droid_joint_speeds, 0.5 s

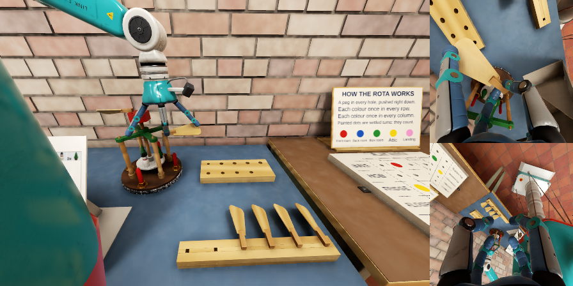R joints 81 107 -51 129 -46 79 77, 299 -299 1256, 10 40 -91, -87 48 11, 40, tips 0 -26 123, 27 0 123, 0 27 123, -27 0 123. L joints 53 104 -70 132 -89 65 -72, 296 420 1013, 1 -3 -100, -40 -92 3, 8, tips 0 11 123, 87 0 116, 0 -10 124, -90 0 114. Torso joints 543. Base. Head 46 28. Camera 139 66 1166, 61 64 -47, 72 -70 0

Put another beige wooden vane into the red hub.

[0.00, 0.00, 0.00, 0.00, 0.00, 0.00, 0.00, 0.68, 0.000, 0.000, 0.000, 0.000, 0.000, 0.000, 0.000, 0.000, 0.000, 0.000, 0.000, 0.000, 0.01, 0.41, 0.05, -0.44, 0.52, 0.07, -1.57, 1.00, 0.000, 0.000, 0.000, 0.000, 0.000, 0.000, 0.000, 0.000, 0.000, 0.000, 0.000, 0.000, 0.000, 0.000, 0.000, 0.000, 0.00, 0.00]
